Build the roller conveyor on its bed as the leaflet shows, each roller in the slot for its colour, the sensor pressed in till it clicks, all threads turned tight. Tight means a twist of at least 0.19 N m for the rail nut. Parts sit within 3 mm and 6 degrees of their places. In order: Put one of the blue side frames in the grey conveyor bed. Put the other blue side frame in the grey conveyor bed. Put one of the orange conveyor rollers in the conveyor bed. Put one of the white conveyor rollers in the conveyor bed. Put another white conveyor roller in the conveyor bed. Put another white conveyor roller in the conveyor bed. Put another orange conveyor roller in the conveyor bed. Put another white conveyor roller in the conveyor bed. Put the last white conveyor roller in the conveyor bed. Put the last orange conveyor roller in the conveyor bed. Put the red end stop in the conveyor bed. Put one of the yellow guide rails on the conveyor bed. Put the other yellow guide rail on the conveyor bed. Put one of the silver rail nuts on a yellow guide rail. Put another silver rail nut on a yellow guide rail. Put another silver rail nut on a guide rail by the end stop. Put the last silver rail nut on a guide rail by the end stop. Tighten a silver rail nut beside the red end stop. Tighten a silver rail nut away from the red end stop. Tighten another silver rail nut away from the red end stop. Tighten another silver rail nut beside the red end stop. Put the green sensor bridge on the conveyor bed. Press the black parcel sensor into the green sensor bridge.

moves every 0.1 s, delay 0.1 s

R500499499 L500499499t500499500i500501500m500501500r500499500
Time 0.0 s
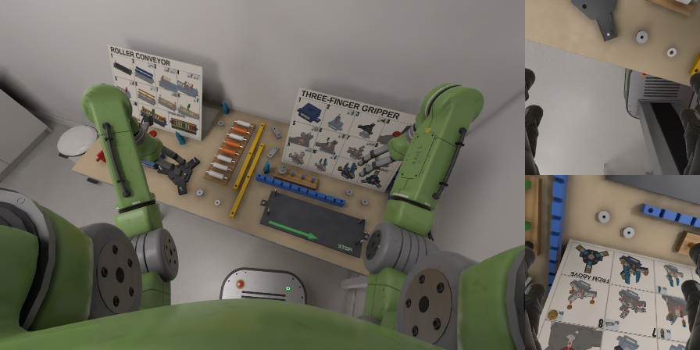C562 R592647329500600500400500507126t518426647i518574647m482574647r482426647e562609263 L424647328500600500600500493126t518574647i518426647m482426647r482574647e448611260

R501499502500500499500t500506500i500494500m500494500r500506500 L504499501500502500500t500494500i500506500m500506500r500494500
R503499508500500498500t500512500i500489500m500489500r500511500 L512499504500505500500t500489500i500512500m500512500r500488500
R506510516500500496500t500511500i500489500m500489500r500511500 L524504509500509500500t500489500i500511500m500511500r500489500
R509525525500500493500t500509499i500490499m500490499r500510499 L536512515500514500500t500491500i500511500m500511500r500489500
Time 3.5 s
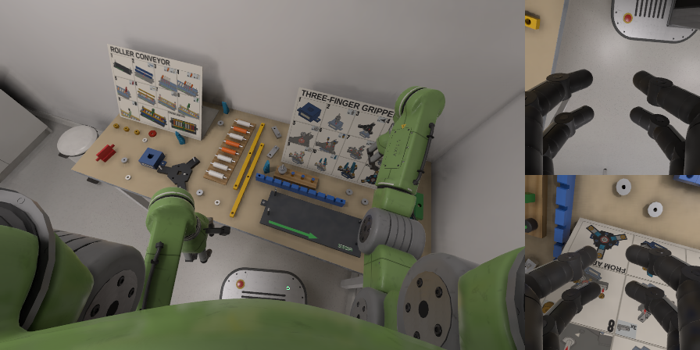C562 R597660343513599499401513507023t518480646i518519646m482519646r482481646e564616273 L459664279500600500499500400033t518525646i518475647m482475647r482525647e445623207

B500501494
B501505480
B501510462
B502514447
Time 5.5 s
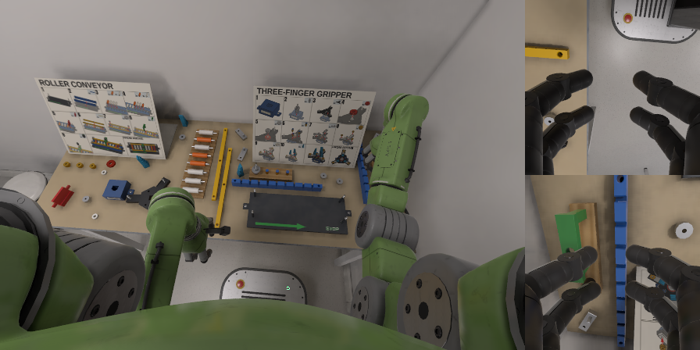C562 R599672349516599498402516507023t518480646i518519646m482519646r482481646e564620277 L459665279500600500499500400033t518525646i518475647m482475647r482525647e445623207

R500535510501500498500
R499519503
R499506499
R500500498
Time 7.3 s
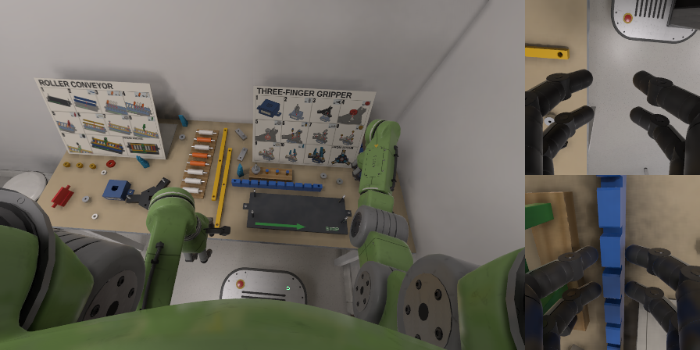C562 R600696352519598500402519506021t518481646i518518647m482518647r482482647e564628279 L459665279500600500499500400033t518525646i518475647m482475647r482525647e445623207

Rt500504500i500495500m500495500r500505500
Rt500498500i500499500m500499500r500505500
Rt500504498i500494498m500494498r500505498
Rt500513495i500483493m500483493r500516493
Rt500520491i500473486m500473486r500526486
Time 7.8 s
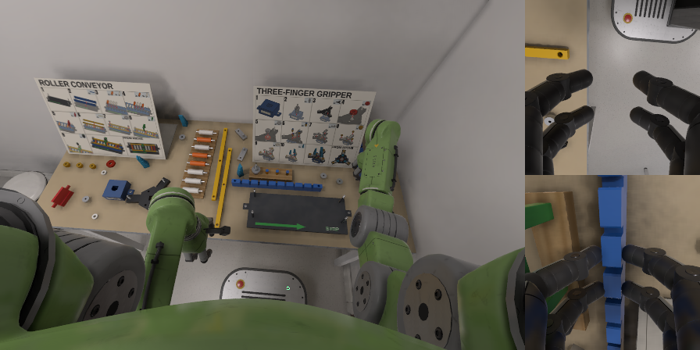C562 R600696352519598500402519506014t518485646i518515647m482515647r482486647e564628279 L459665279500600500499500400033t518525646i518475647m482475647r482525647e445623207

R500498499t500520491i500471485m500471485r500528485
R500490499
R499480499r500526486
R497476495501503499500i500471485
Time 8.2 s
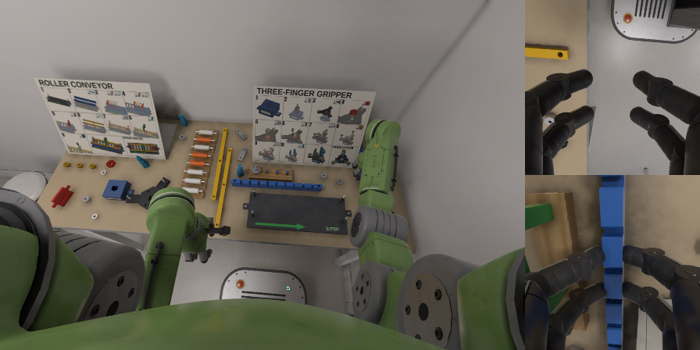C562 R600695351519598499402519506010t518488646i518514646m482514646r482488646e564627278 L459665279500600500499500400033t518525646i518475647m482475647r482525647e445623207

R493476489501507498500
R487469481502512497500
R481461474503516496500
R474456469503517496500
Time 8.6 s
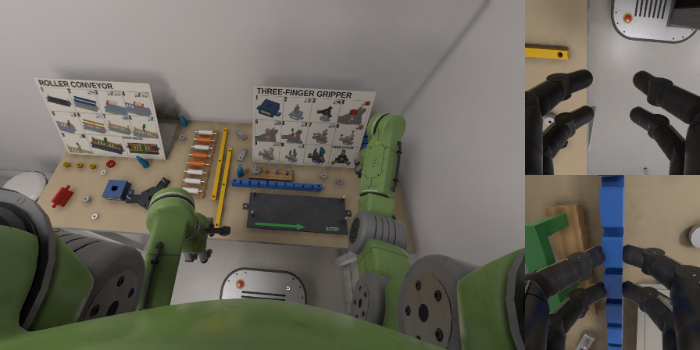C562 R597684347521598499403521515010t518488646i518514646m482514646r482488646e562627274 L459665279500600500499500400033t518525646i518475647m482475647r482525647e445622206

R468455467503515496500
R462458467502510497500
R458462468500503498500
R458471470498492499500
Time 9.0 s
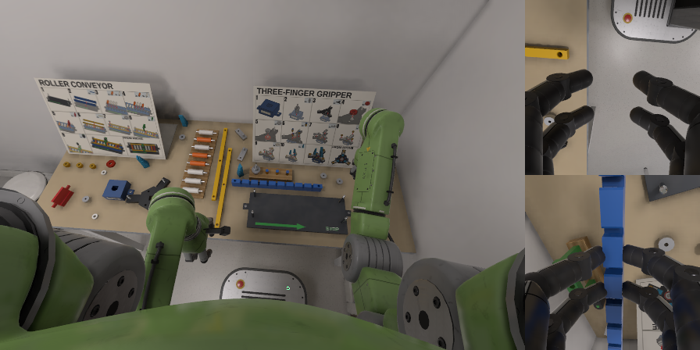C562 R585666334526597500410525535010t518488646i518514646m482514646r482488646e555626261 L459665279500600500499500400033t518525646i518475647m482475647r482525647e445623207

R460481472497481501500e491485468 Le500501500
R465492475495472503500
R471499478494467504500
R476506481495464503500
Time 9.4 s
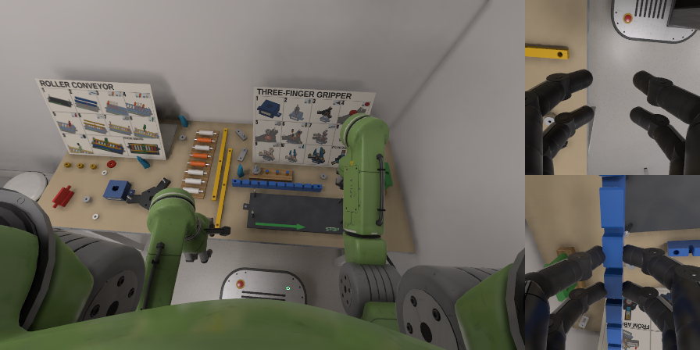C562 R569658323525597503404525513010t518488646i518514646m482514646r482488646e552621248 L460665279500600500499500400033t518525646i518475647m482475647r482525647e445624207

R479509484496463503500
R481512486496463503500
R483512487497463503500
R484513487498463503500
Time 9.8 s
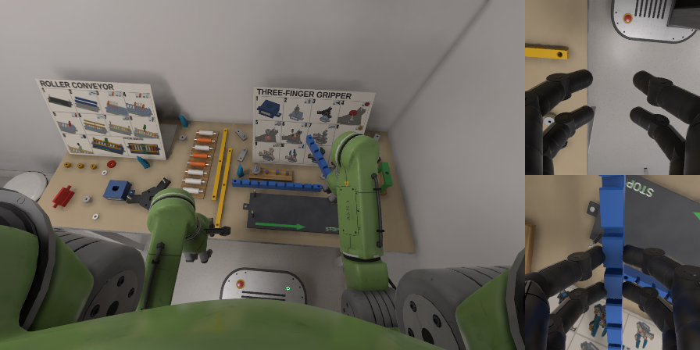C562 R559662316518598508410520461010t518488646i518514646m482514646r482488646e551622237 L459665279500600500499500400033t518525646i518475647m482475647r482525647e445624207

R485513488499463502500
R486513489500463501500e502510480
R486514489501463501500
R487514490501465501500
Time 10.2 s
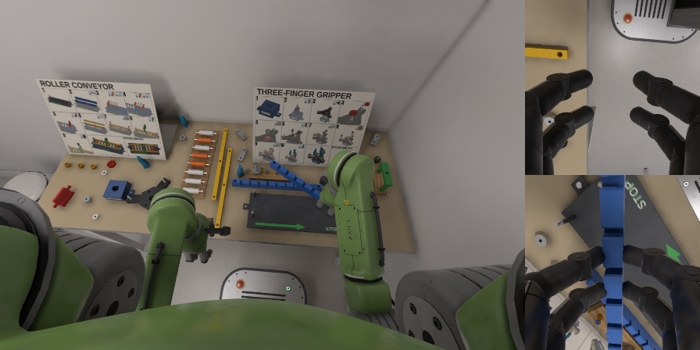C562 R553667311510599513443517419010t518488646i518514646m482514646r482488646e552624229 L460665280500600500499500400033t518525646i518475647m482475647r482525647e445623207

R488512491501468500500
R491510492502474500500
R493507494502481500500
R497504497501490501500m500471484r500525487
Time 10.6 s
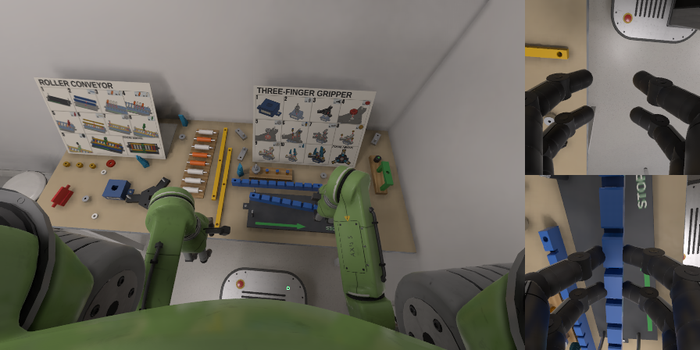C562 R547672308503598518485518403010t518488646i518514646m482514646r482488646e553624221 L459664279500600500499500400033t518525646i518475647m482475647r482525647e445623207

R499501499
R500499500
hold
hold
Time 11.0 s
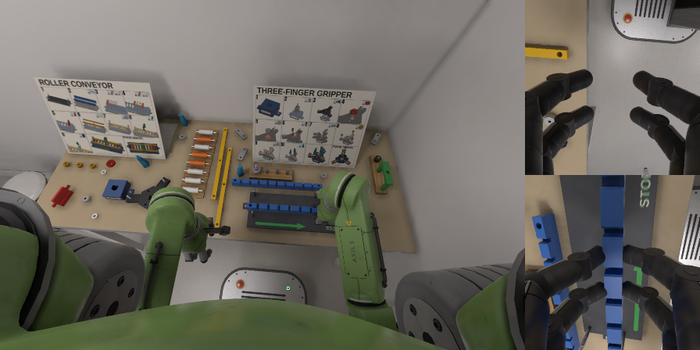C562 R547673307501598519494519402010t518488646i518514646m482514646r482488646e553624220 L459664279500600500499500400033t518525646i518475647m482475647r482525647e445623207

hold
R500500500
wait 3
R502503501498499501500
R503507502497499502500
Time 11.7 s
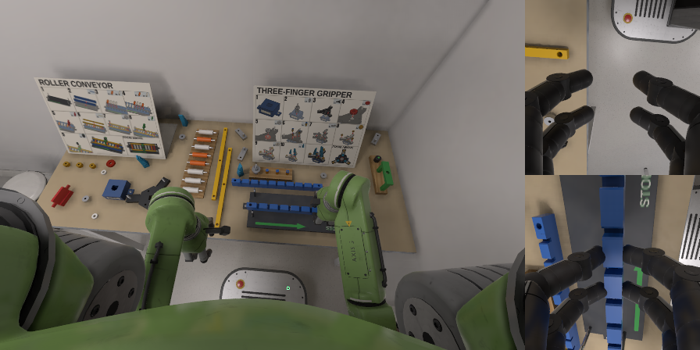C562 R547673307501598519494519402010t518488646i518514646m482514646r482488646e553624220 L459664279500600500499500400033t518525646i518475647m482475647r482525647e445623207

R502510502498499502500e498507506
R500511501
R500510500499500501500
R500507499
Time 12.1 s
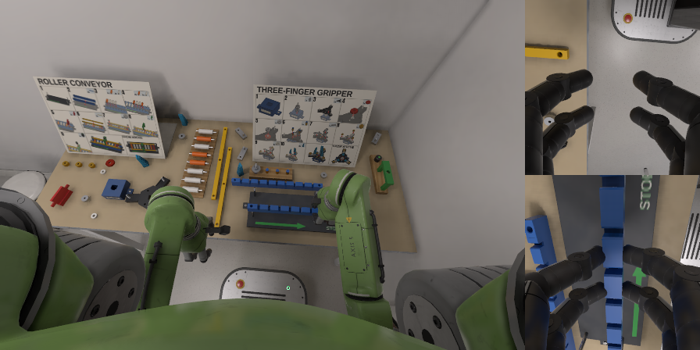C562 R547676308499599516495516401010t518488646i518514646m482514646r482488646e552626222 L460663279500600500499500400033t518525646i518475647m482475647r482525647e445623207

R500511499
R500516499
R500524498i500473486m500473486r500527486
R500533497
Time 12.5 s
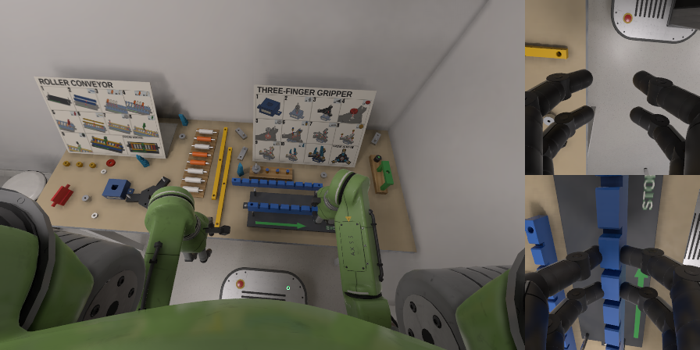C562 R548678309499599517495517402010t518486647i518512644m482511644r482485646e553627223 L460663280500600500499500400033t518525646i518475647m482475647r482525647e446623208

R500541496
R501545498t500523489i500477490m500478490r500531485
R501538500
R501501504500500501500i500481495m500481494
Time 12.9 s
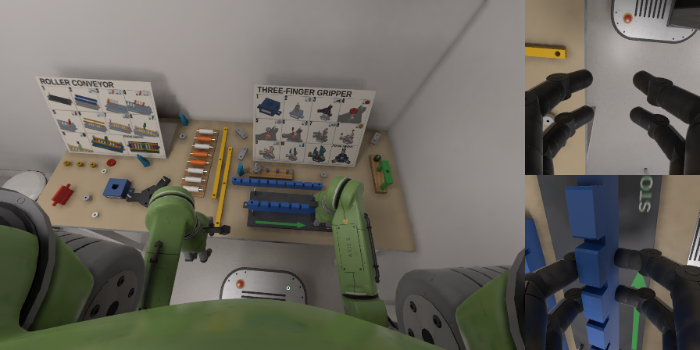C562 R548685310499599517494517402008t518484647i518507638m482507639r482483646e553629224 L460664281500600500499500400033t518525646i518475647m482475647r482525647e446623210

R502500504 L502501505
Ri500481494m500481493r500532484
hold
Ri500476488m500476488r500529485
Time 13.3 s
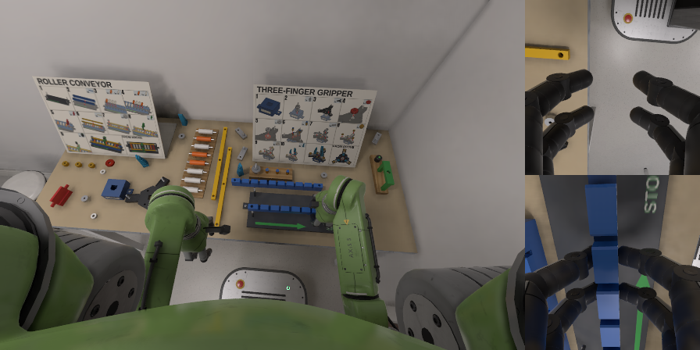C562 R547685308497599516494516401010t518484647i518510644m482511644r482485647e552629221 L459663279500600499499499400033t518525646i518475647m482475647r482525647e445623207

Ri500475486m500475487
R499493498
R500486500e501500502
R500480501i500476488m500474487e501500503
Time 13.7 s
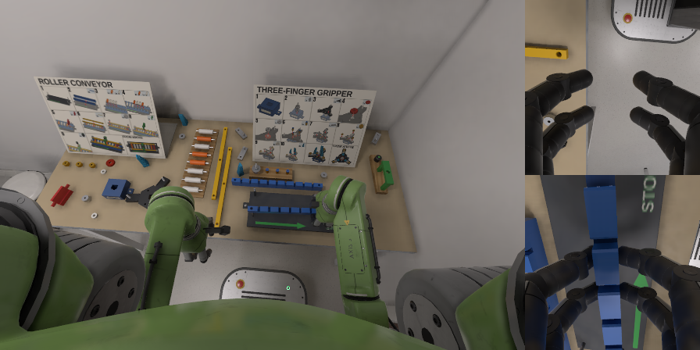C562 R547684309498599517494517402010t518484647i518510643m482511644r482485647e552629222 L460663280500600500499500400033t518525646i518475647m482475647r482525647e445623208

R500479501
R500484500
hold
R500498500
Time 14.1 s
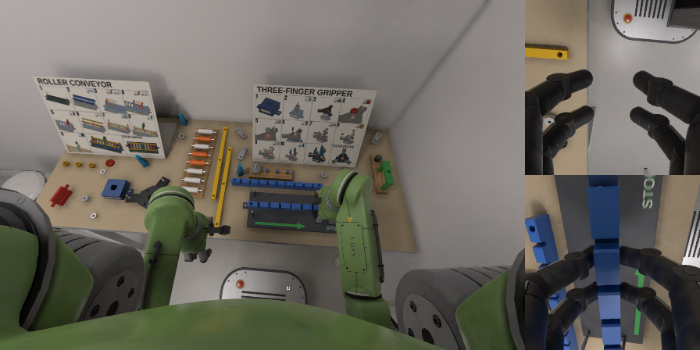C562 R547676308498599517494517402010t518484647i518510644m482511644r482485647e552627222 L460663279500600500499500400033t518525646i518475647m482475647r482525647e445622207

hold
hold
R500500500498500500500
R500500499496500501500t500522490i500475487m500474486r500528486
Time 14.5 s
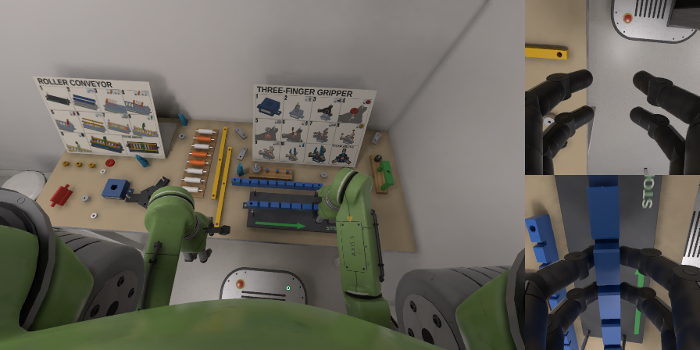C562 R547676308498599516494516401010t518484647i518510644m482511644r482485647e552627223 L460663279500600500499500400033t518525646i518475647m482475647r482525647e445622207

R500500499495500501500
R500501498494501501500
R500501499494501501500
R499502499494500501500
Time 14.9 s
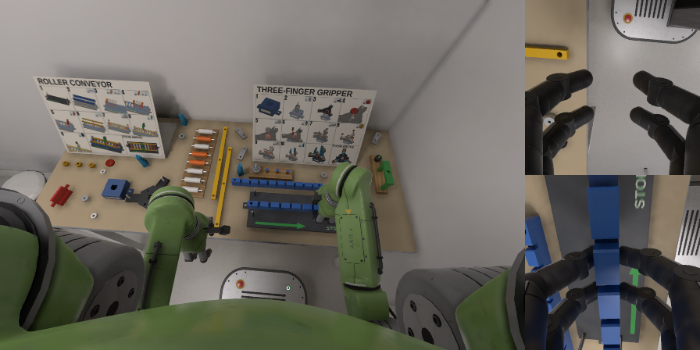C562 R547676308497600508493508401010t518484647i518510644m482510644r482484647e552627226 L460663279500600500499500400033t518525646i518475647m482475647r482525647e445622207

R500503499495500501500
R500504498495500501500
R500506499496500501500
R500508499
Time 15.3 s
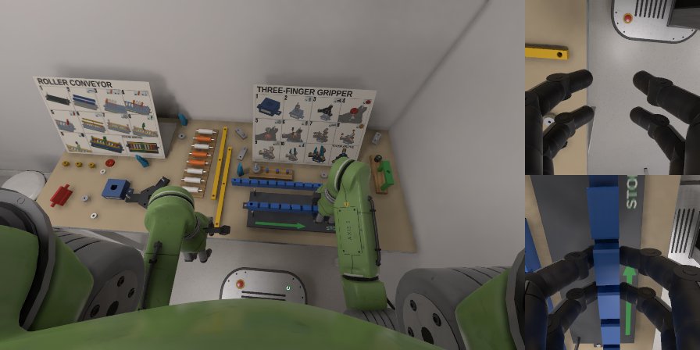C562 R547678307497600501493501400010t518484647i518510644m482510644r482484647e552626230 L460663279500600500499500400033t518525646i518475647m482475647r482525647e445622207

R500507499499500501500i500474486m500474485
hold
R500500500
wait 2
R500502499
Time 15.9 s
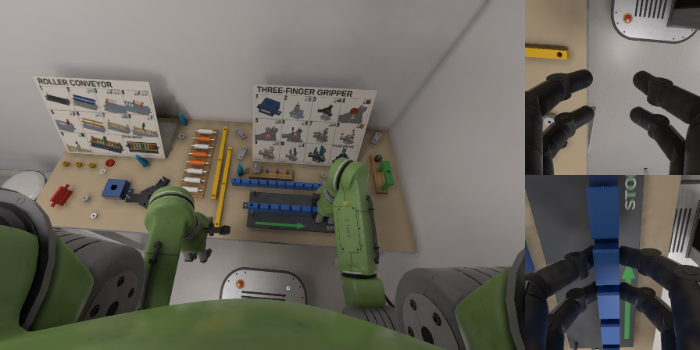C562 R547680307496600499493499400010t518484647i518510644m482510644r482484647e552627231 L460663279500600500499500400033t518525646i518475647m482475647r482525647e445622207

R500505499501500501500
R500507499
R501507499
R501507499
